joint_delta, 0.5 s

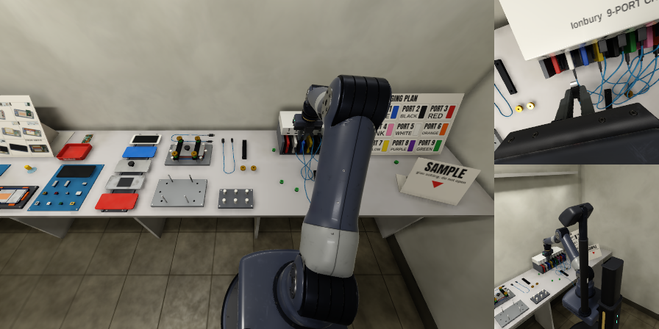R joints 10 51 63 2 59 -11, 639 -92 942, 12 0 -99, 1 -100 0, 15. Torso joints 523. Base. Head 0 52. Camera 17 153 1541, 61 0 -79, 0 -100 0

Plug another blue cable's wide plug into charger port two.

R493541438495530521485 B500500500 E499499
